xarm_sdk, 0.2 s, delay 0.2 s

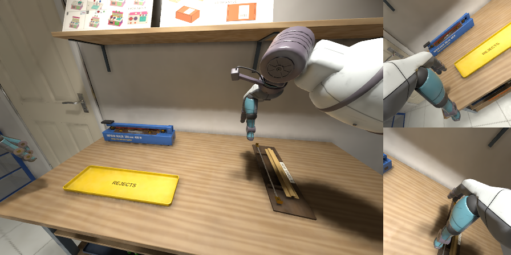R 732 -77 244, 0 0 -100, 100 0 0, 119, tips 21 -14 152, 30 130 154, 6 130 155. L 396 637 170, 0 0 -100, -100 0 0, 119, tips 21 13 152, 30 -130 154, 6 -130 154. Base. Head 14 26. Camera 265 21 448, 87 22 -44, 24 -97 0
right.set_servo_cartesian([731.8, -77.2, 243.6, -179.9, -0.1, 90.0])
right.set_gripper_position(850)
right.move_thumb(21.2, -13.5, 151.9)
right.move_index(30.0, 129.5, 153.6)
right.move_middle(5.7, 130.2, 154.5)
left.set_servo_cartesian([395.7, 637.3, 170.4, 180.0, 0.1, -90.0])
left.set_gripper_position(850)
left.move_thumb(21.4, 13.5, 151.9)
left.move_index(30.0, -129.6, 153.6)
left.move_middle(5.8, -130.1, 154.5)
base.move(0.0, 0.0, 0.0)
head.move(13.9, 25.9)

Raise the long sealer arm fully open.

right.set_servo_cartesian([731.7, -76.4, 243.7, -179.9, 0.0, 90.0])
left.set_servo_cartesian([395.6, 638.0, 169.9, 180.0, 0.0, -90.1])
base.move(-6.1, 36.7, -1.0)
